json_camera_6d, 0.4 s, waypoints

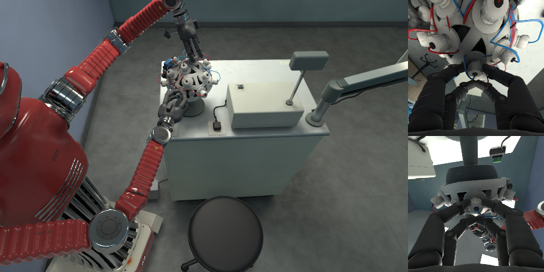R -102 -168 973, 24 -75 61, -97 -24 8, 16, tips 19 -15 146, 18 17 146, -18 5 145, -18 -5 145. L -30 -336 996, 33 68 66, -6 -68 73, 19, tips 18 16 145, 18 -19 145, -18 -5 145, -18 5 145. Camera 1713, 4 -60 -80
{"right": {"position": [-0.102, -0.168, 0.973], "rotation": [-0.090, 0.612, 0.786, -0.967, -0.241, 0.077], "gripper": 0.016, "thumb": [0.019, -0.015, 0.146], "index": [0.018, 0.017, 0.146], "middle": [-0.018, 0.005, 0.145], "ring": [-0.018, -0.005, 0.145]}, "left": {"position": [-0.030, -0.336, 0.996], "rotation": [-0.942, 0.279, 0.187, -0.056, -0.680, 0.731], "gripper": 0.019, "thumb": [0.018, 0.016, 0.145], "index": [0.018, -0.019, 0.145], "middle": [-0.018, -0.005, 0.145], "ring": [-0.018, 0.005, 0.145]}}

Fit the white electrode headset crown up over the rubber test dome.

{"right": {"position": [-0.102, -0.169, 0.971], "rotation": [-0.087, 0.612, 0.786, -0.968, -0.238, 0.078], "gripper": 0.002, "thumb": [0.018, 0.006, 0.136], "index": [0.020, -0.017, 0.127], "middle": [-0.018, -0.026, 0.124], "ring": [-0.018, 0.026, 0.124]}, "left": {"position": [-0.029, -0.337, 0.995], "rotation": [-0.943, 0.279, 0.181, -0.061, -0.680, 0.730], "gripper": 0.004, "thumb": [0.019, -0.008, 0.133], "index": [0.016, 0.012, 0.131], "middle": [-0.018, 0.026, 0.124], "ring": [-0.018, -0.027, 0.124]}}
